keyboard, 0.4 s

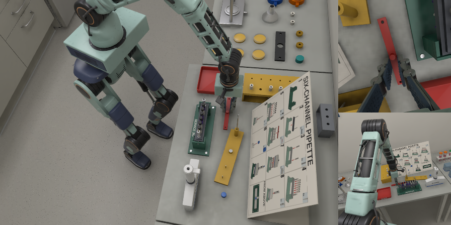R 92 1057 654, 0 100 0, -98 0 21, 15. Base. Camera 1079, -11 85 52, 99 13 0

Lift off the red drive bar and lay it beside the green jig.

> z17
